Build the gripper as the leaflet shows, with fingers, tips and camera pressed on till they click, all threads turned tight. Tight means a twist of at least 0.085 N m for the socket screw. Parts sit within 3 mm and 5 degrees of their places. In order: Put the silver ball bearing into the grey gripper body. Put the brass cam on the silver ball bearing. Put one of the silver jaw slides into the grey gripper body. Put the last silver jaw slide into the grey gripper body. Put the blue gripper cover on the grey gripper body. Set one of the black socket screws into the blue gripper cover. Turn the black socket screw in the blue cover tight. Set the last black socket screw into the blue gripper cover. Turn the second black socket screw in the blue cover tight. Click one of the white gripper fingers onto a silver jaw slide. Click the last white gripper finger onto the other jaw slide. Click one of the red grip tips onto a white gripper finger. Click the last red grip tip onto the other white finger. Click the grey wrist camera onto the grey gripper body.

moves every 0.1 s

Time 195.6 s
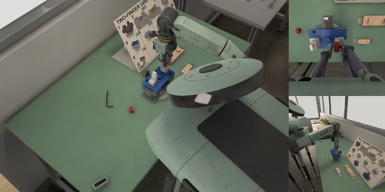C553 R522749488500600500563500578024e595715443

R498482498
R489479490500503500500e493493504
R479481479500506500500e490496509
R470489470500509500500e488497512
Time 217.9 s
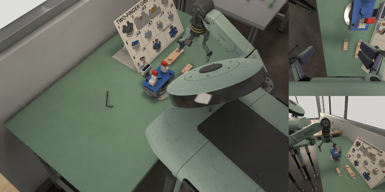C553 R553736485500600499421501562120e607715424

hold
hold
hold
hold
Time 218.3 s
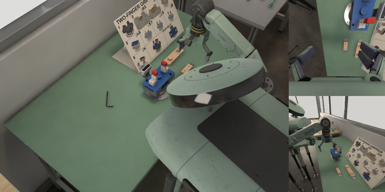C553 R553736485500600499421501562120e607715424

done
